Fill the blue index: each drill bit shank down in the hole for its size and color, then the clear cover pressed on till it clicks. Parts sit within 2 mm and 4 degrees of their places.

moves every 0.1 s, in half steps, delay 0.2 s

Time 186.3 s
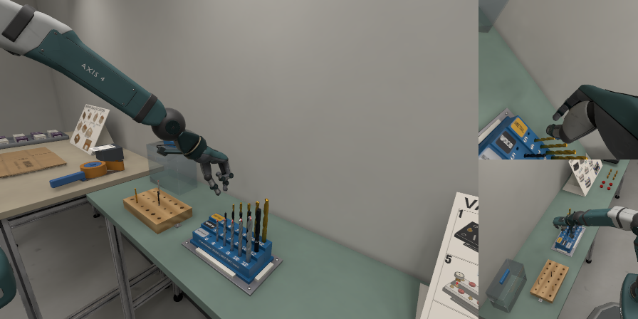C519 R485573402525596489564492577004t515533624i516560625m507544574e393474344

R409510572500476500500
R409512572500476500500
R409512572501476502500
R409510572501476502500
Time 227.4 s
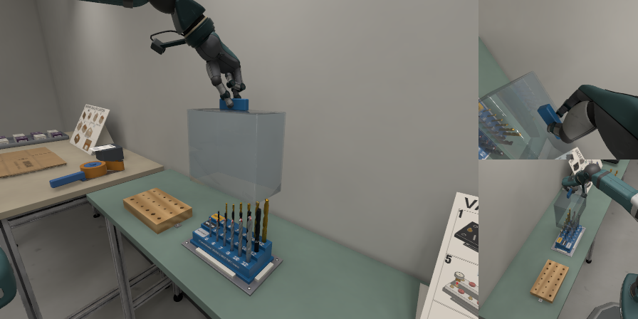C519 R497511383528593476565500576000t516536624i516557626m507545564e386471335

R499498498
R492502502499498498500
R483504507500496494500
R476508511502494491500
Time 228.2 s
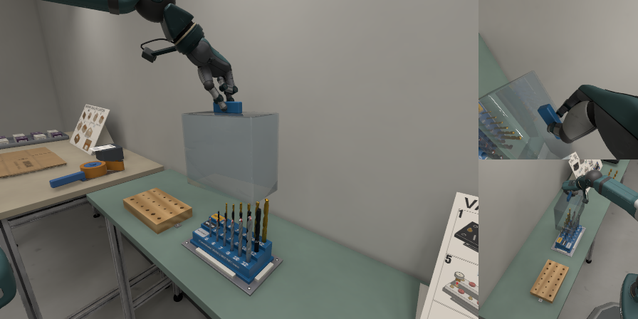C519 R493515385535591479561495579000t516536624i516557626m507545564e380470333

R499572502
R498580501
R498578501
R500570500
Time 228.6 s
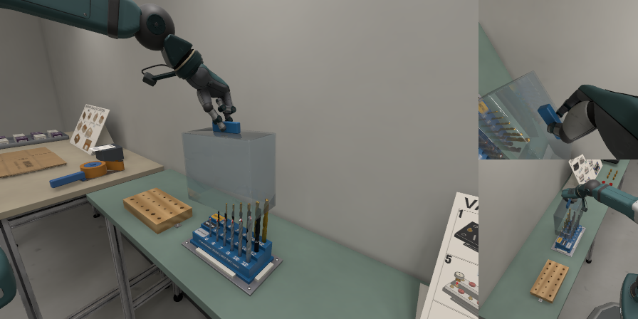C519 R493527385535591479561495579000t516536624i516557626m507545564e380470333

R500560500
R500546500
R500536500
R498532501
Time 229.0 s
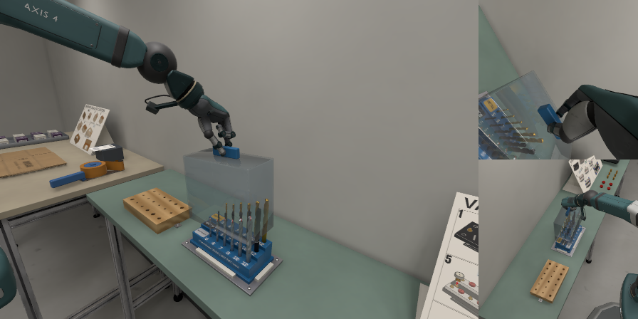C519 R493541385535591479561495579000t516536624i516557626m507545564e382470334

R499530498
R506522492500502500500
R514514485500504500500
R518510482500504500500
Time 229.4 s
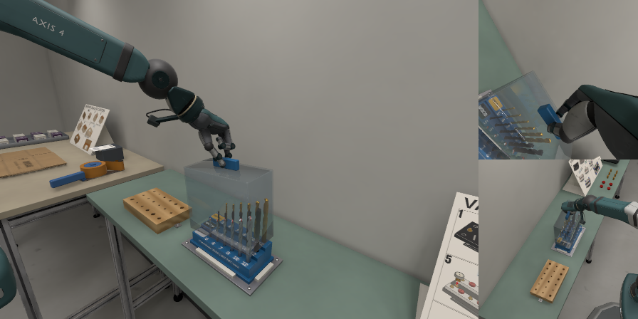C519 R493548385535591479561495579000t516536624i516557626m507545564e384471335

R515510481500504500500t506542476i510456469m500500499
R508510485
R501510489500502500500
R498510494
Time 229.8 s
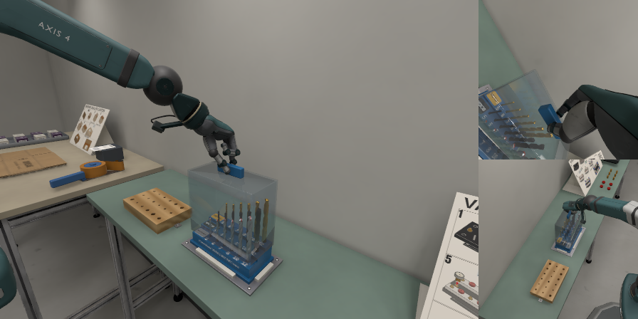C519 R496550382534591478564495577000t516536624i516557626m507545563e386471336

R499512498
R502514499
R502512499
R502506499
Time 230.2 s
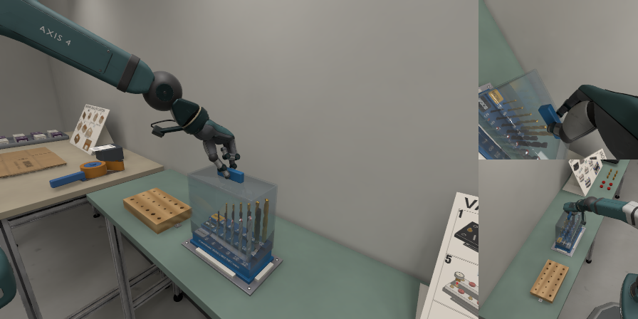C519 R496553381534591478564495577000t516536624i516557626m507545563e387471336

hold
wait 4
R501498496
hold
hold
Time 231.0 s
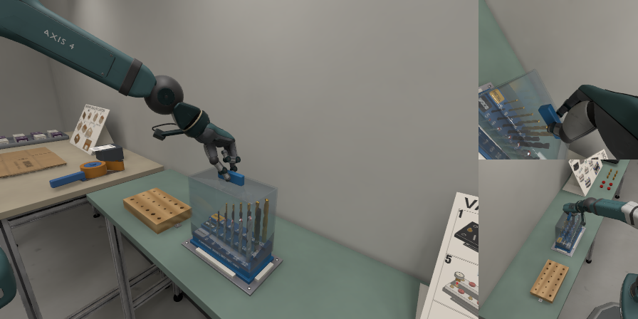C519 R496555381534591478564495577000t516536624i516557626m507545563e388472336

hold
R499508498
R499518498
R499522498
R501520498
